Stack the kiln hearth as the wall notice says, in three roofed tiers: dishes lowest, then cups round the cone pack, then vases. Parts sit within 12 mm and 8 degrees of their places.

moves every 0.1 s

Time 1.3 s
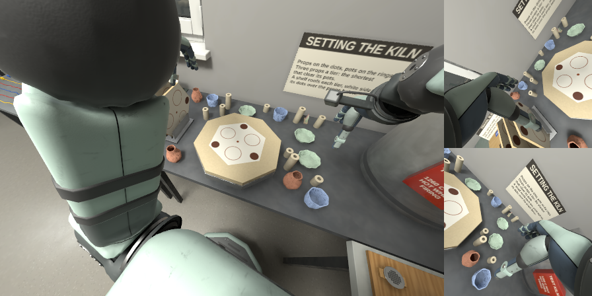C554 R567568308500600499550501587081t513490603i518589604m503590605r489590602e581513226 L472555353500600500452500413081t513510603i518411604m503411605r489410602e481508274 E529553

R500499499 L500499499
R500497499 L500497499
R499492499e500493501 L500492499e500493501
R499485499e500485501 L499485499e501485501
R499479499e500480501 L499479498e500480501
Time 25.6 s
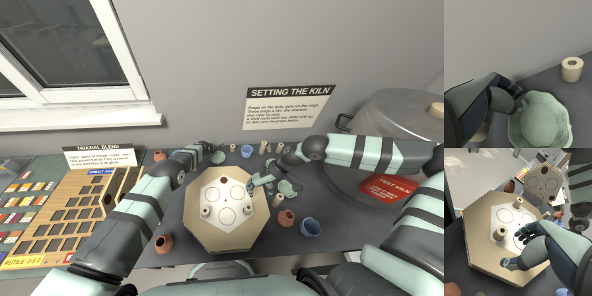C550 R538639310511596475402515514053t513507605i518572605m504572605r490572603e604557284 L488672390537593509531497405003t513470604i517452605m503456605r489455602e461591301 E496549

R546517543503522483500m500501500 L499486498t500496500i500505500
R545521542503522482500 L499471497i500501500
R544527539503520483500e488507515 L498456492499498499500t500495498i500502499m500501499r500503500
R541532537503519484500e486514519 L496447484498495498500t501489496i500504498m500503498
R534536531503516486500 L494446470497489496500t502486494i499507497m500504497e491431493
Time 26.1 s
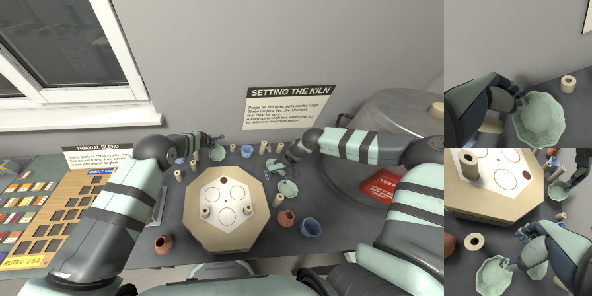C550 R562654332529591470423541549054t513506604i518572605m503573605r490572603e600558288 L486653385538592510536495407000t513467604i518455605m503457605r489460602e460569301 E496549

R526536524502512489500 L493452456495485494500
R518529516502508493500 L493465445493482493500t501487495i499508497m501506497r500501500
R511520511502506495500 L490478438492479492500i500508497
R505510504 L490493434492478491500t501488496m501505498
R501503501 L490502432491477491500
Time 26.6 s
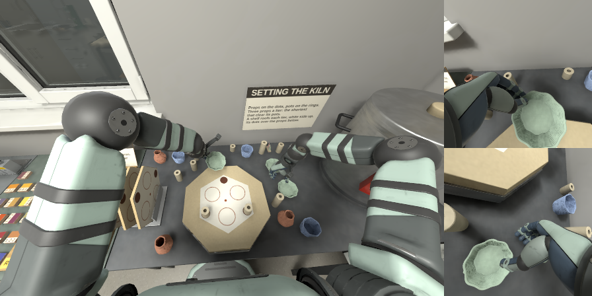C550 R570665338535588468434547558054t513506604i518572605m503573605r490572603e595565295 L482640354547587514565477427000t513467604i517456605m504457605r489461602e454539292 E496549

L489506431491476491500
R499499499 L489507432491476491500
L490508438492478491500
L492508448493481493500
L494510462495487495500
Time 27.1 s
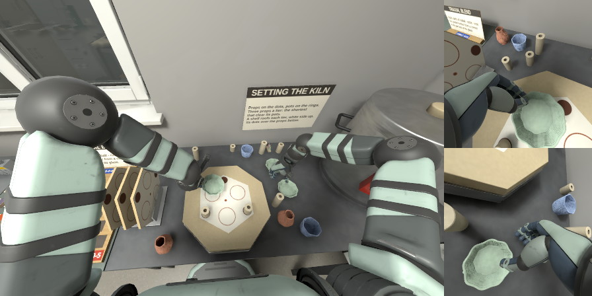C550 R570665339535588469434547558054t513506604i518572605m503573605r490572603e595565295 L478643323552583523582459461000t513467604i518456605m504457605r489461602e451532288 E496549

L496511476497492497500
L498508488498496498500
hold
hold
hold
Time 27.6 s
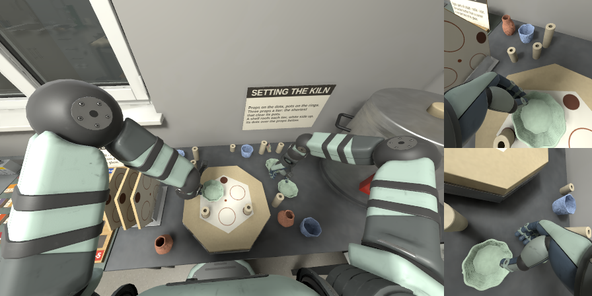C550 R570665339535588469434547558054t513506604i518572605m503573605r490572603e595565295 L477646319553582523583456466000t513467604i518456605m504457605r489461602e452533289 E496549

hold
hold
L499500499
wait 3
R499498499t500504500i500496500m500496500r500497500 L499507500
Rt500505500i500495500m500495500r500496499 L498514500
R499498499t500505500i500495500m500495500r500496499 L498515500
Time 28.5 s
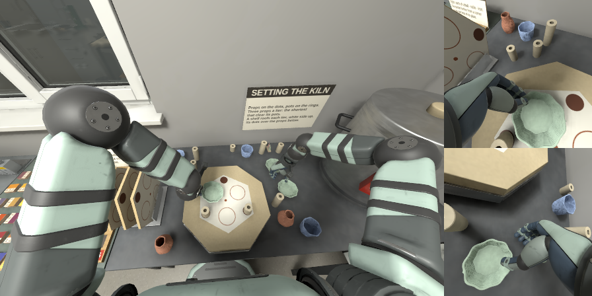C550 R570665339535588469434547558047t513509605i518568605m504569605r490569602e595565295 L477650320552582523583456466000t513467604i518456605m504457605r489461602e452536291 E496549

R499497499t500505500i500495500m500495500r500495500 L498513500
Rt500504500i500495500m500495500r500495500 L498509499
Rt500504500i500495500m500495500r500495500 L499505499
R499497499t500504500i500495500m500495500r500495500
R500499499t500504500i500495500m500495500r500495500
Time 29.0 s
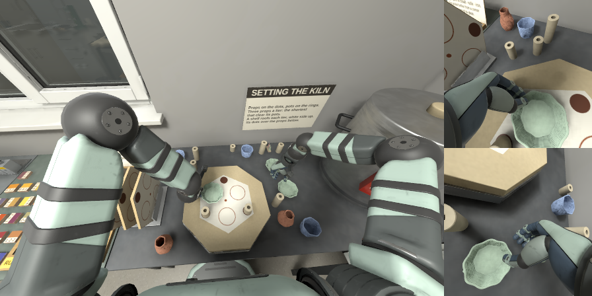C550 R570664339535588469434547558033t513515605i518561605m504561605r490562602e595564295 L477654320553582523583456466000t513467604i518456605m504458605r489461602e453540293 E496549

R501508497t500504500i500495500m500495500r500495500
R502518495t500504500i500495500m500495500r500495500
R503519495t500504500i500495500m500495500r500495500
R502514496t500505500i500495500m500494500r500495500
R501508497t500505500i500495500m500494500r500495500
